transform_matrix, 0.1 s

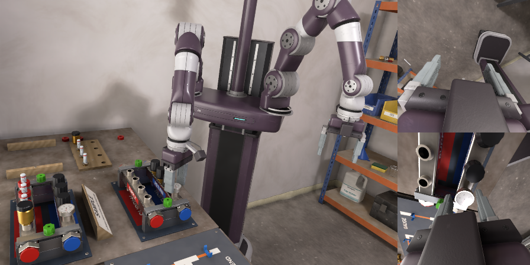R 490 -30 110, 1 0 -100, -98 20 -1, 50. L 242 417 226, 0 0 -100, 0 -100 0, 94. Base. Camera 1235 276 600, -88 -30 -36, -35 93 10
right matrix: -0.199 -0.980 0.006 0.490 -0.980 0.199 0.000 -0.030 -0.001 -0.006 -1.000 0.110; gripper: 0.050
left matrix: 1.000 0.000 0.000 0.242 0.000 -1.000 -0.003 0.417 0.000 0.003 -1.000 0.226; gripper: 0.094
base: 0.000 0.000 0.000

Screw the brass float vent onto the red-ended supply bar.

right matrix: -0.177 -0.984 0.005 0.485 -0.984 0.177 -0.001 -0.043 0.000 -0.005 -1.000 0.133
